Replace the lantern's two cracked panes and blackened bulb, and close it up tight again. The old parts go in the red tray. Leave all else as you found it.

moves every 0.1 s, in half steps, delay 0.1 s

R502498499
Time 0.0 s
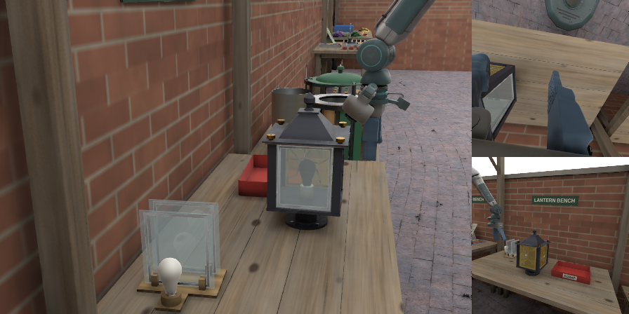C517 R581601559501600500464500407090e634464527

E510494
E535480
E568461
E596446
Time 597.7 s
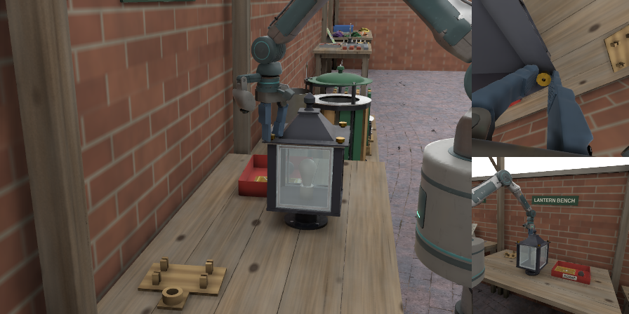C517 R521603614501600500415501448023e582476574

hold
R500496496
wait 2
R500496496500500500510
hold
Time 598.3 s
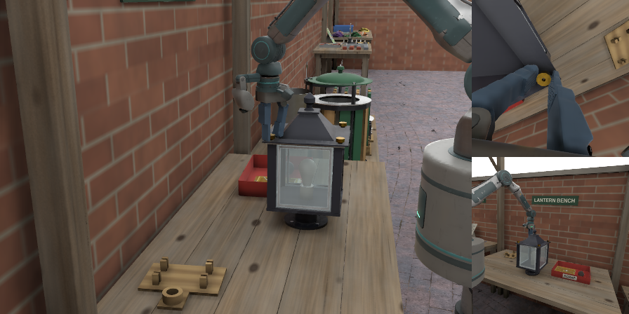C517 R521603614501600500413500451023e582476574

hold
hold
R499498497
R497498496
R497498494
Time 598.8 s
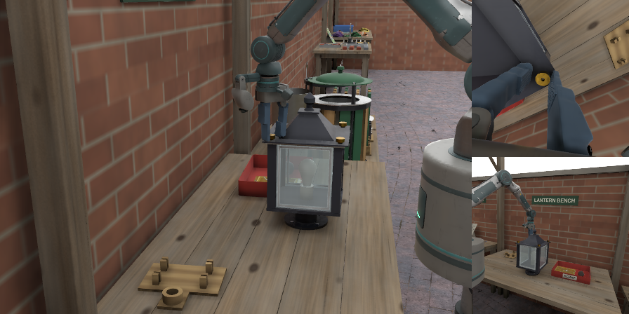C517 R520603613501600500413500451033e582476574

hold
hold
hold
R501480498
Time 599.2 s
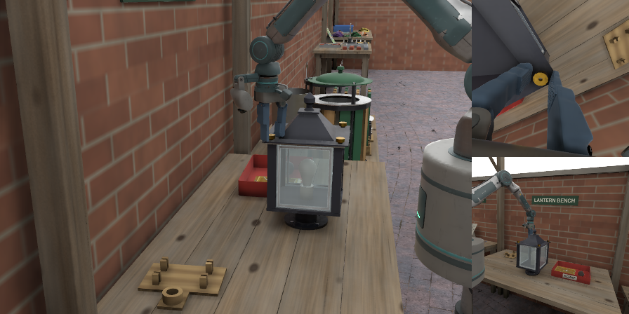C517 R520603613501600500413500451033e581476574

R503458499
R504432500
R508416507502498501500
R514414528502496501500
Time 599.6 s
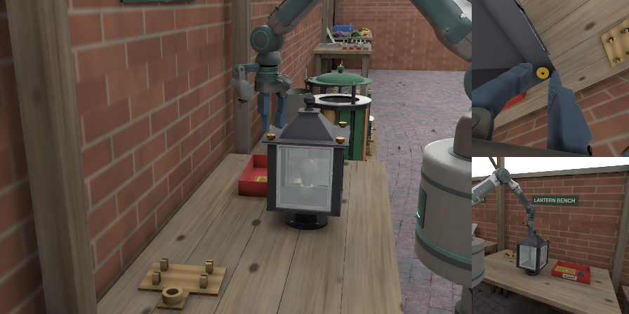C517 R520591614500600500413500450033e586471572

R525424553500494500500
R533446582498492499500
R535464598500492500500
R534486608500494500500
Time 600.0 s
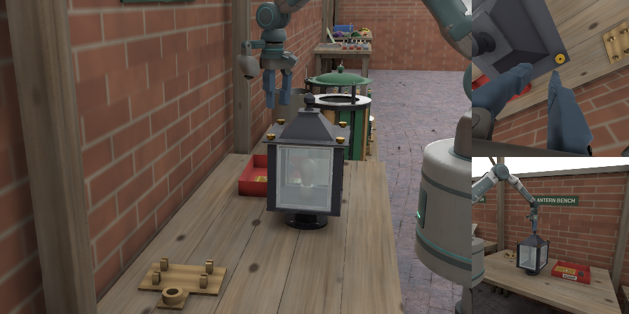C517 R525580629500600500416500446033e592470576

R533502609500494500500
R529518609
R524530605503496499500
R516544588
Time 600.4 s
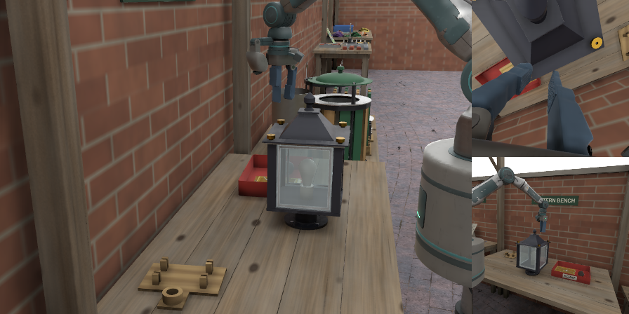C517 R531583651500600499418499443033e592478589

R505550567503498499500
R499546540
R497534518
R499518502
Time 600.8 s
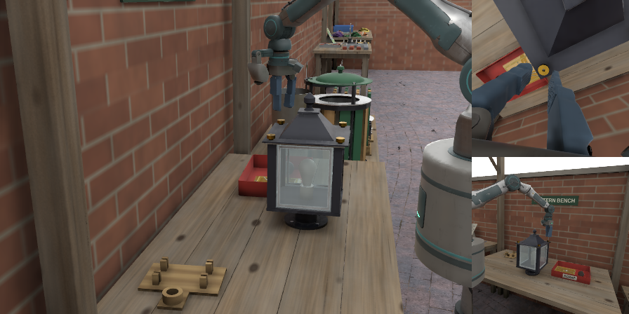C517 R531592661500600499418500442033e589487597

hold
hold
hold
hold
R502508497500482500500
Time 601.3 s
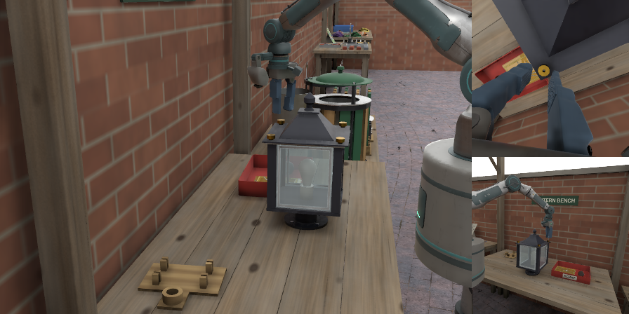C517 R531593661500600500418500443033e589488597

R503518495500466500500
R505530494500464500500
R504534495502474501500
R506534497500486500500
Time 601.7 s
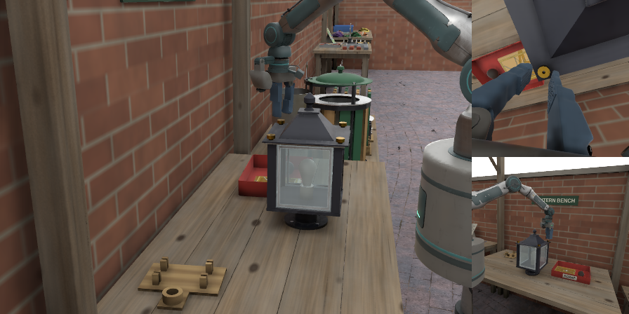C517 R531598661500600500431500428033e588489598

R506524500
R506512500
R504504499501500501486
hold
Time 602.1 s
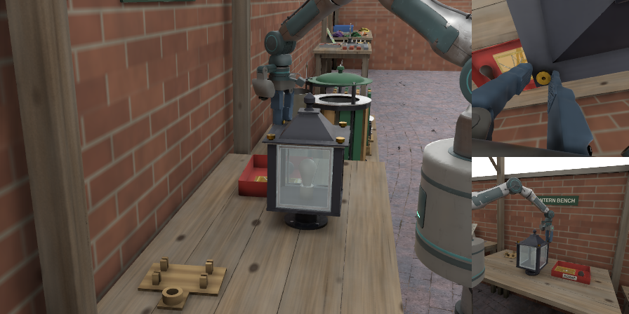C517 R532602661500600500434500425033e588491599

hold
hold
hold
R501498499501500499494
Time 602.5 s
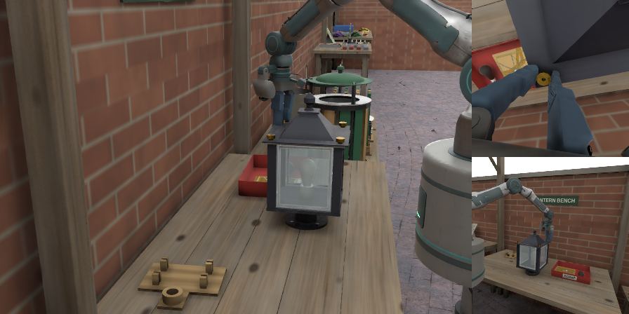C517 R532603661499600500434499425023e588491599

hold
hold
R501498499501508499500
R500498500501516499500
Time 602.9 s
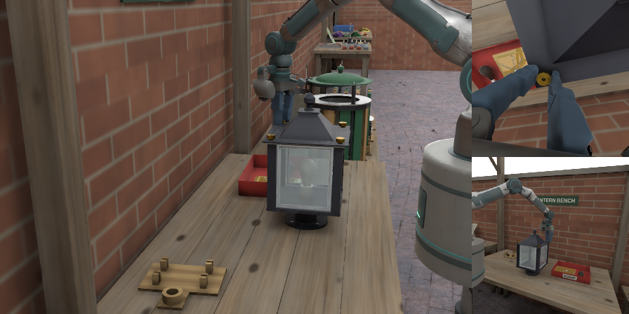C517 R532603661500600500434500425023e588491599

R500498500500520500500
R500498500500518500500
R501498499501512501500
hold
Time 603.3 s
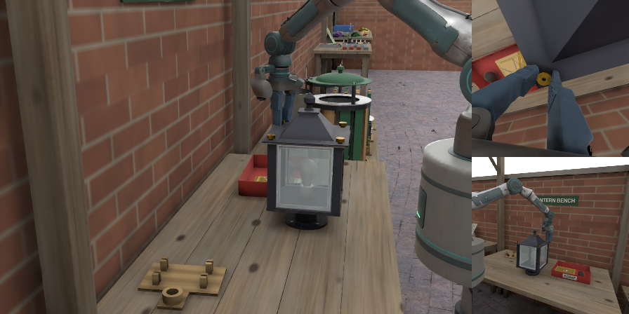C517 R532603662500600500425500434022e587492599

hold
R501496498500500500511
hold
hold
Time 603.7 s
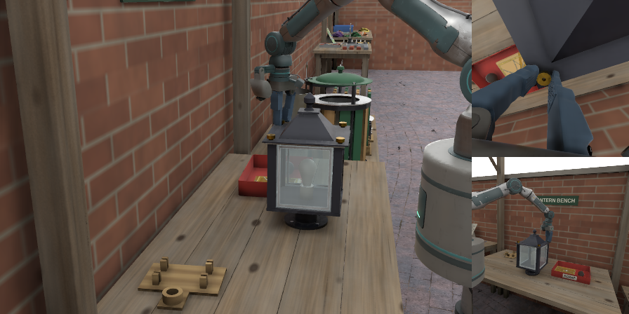C517 R532603662500600500424500435027e587492599

hold
hold
R501498496
R498498493
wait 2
